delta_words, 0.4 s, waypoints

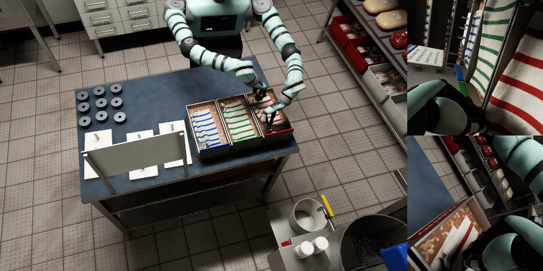R 256 1122 852, -4 97 -26, 96 11 25, 0, tips 12 36 105, 18 44 106, 3 41 105. L 296 1122 704, 3 86 -51, 96 11 25, 0, tips 11 -36 105, 20 -42 106, 4 -42 106. Base. Camera 2075, 0 87 50, 100 0 0

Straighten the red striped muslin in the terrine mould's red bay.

R right 6 up 13 away 2 tipaway 1 tipright 3t501504499i500496499m500500500 L right 7 up 14 away 2 tipright 2t504477490i496513494m500508496 B500500500
